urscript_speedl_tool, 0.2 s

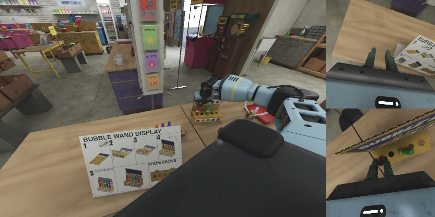R 258 490 600, 2 95 30, 100 0 -6, 16. L -472 280 58, -19 79 58, 95 -1 31, 27. Base. Head -33 41. Camera 639, 0 66 75, 100 0 0

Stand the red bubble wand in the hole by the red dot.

speedl(in_tool([-0.006, 0.000, 0.022, 0.00, 0.00, 0.00]), a=5) # right
rq_move(254) # right
speedl(in_tool([0.000, 0.000, 0.000, 0.00, 0.00, 0.00]), a=5) # left
rq_move(192) # left
set_base([0.000, 0.000, 0.00])
set_head([0.00, 0.00])
